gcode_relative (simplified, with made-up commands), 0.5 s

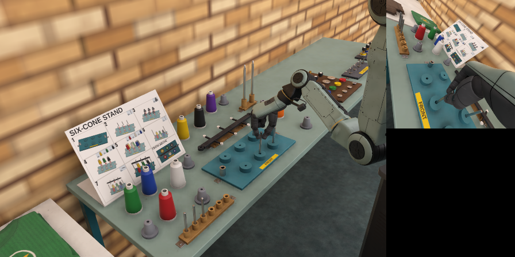R 451 124 940, 4 8 -100, 46 88 9, 0, tips 20 44 149, 22 67 150, 8 53 80, -13 50 71. Base. Camera -505 753 1667, 80 -29 -52, -38 -92 -7

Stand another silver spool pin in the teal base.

G91 G1 X0.0 Y0.7 Z-11.0
